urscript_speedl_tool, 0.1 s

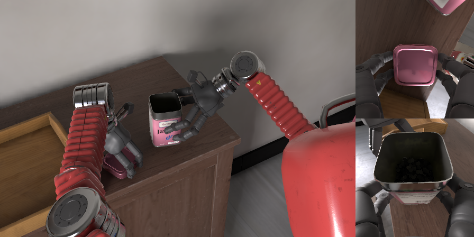R -16 858 926, -80 58 -18, -22 0 98, 67, tips 19 -42 146, 18 41 147, -18 41 147, -18 -41 147. L -138 912 845, 15 97 19, 79 0 -61, 75, tips 18 46 147, 18 -45 147, -18 -45 147, -18 47 147. Camera 1740, 0 67 74, 100 0 0

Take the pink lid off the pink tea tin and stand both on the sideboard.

speedl(in_tool([0.000, 0.000, 0.000, 0.00, 0.00, 0.00]), a=5) # right
rq_move(150) # right
set_thumb([0.000, 0.000, 0.000]) # right
set_index([0.000, 0.000, 0.000]) # right
set_middle([0.000, 0.000, 0.000]) # right
set_ring([0.000, 0.000, 0.000]) # right
speedl(in_tool([-0.004, -0.001, 0.035, 0.00, 0.00, 0.00]), a=5) # left
rq_move(134) # left
set_thumb([0.000, 0.000, 0.000]) # left
set_index([0.000, 0.000, 0.000]) # left
set_middle([0.000, 0.000, 0.000]) # left
set_ring([0.000, 0.000, 0.000]) # left
